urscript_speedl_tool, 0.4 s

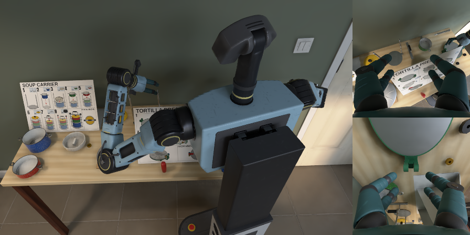R 245 959 934, -21 98 1, -7 0 -100, 56, tips 19 -36 130, 19 36 131, -19 36 131, -19 -36 131. L -157 671 859, 31 72 62, 92 -7 -38, 76, tips 19 45 131, 19 -47 131, -19 -47 131, -19 47 131. Base. Camera 1080, -3 71 70, 100 4 0

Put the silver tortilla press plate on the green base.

speedl(in_tool([-0.001, 0.000, 0.000, 0.00, 0.00, 0.00]), a=5) # right
rq_move(128) # right
set_thumb([0.000, 0.000, 0.000]) # right
set_index([0.000, 0.000, 0.000]) # right
set_middle([0.000, 0.000, 0.000]) # right
set_ring([0.000, 0.000, 0.000]) # right
speedl(in_tool([-0.234, -0.163, 0.075, 0.16, -0.42, -0.25]), a=5) # left
rq_move(157) # left
set_thumb([0.000, -0.036, 0.000]) # left
set_index([0.000, 0.035, 0.000]) # left
set_middle([0.000, 0.035, 0.000]) # left
set_ring([0.000, -0.035, 0.000]) # left
set_base([0.000, 0.000, 0.000])
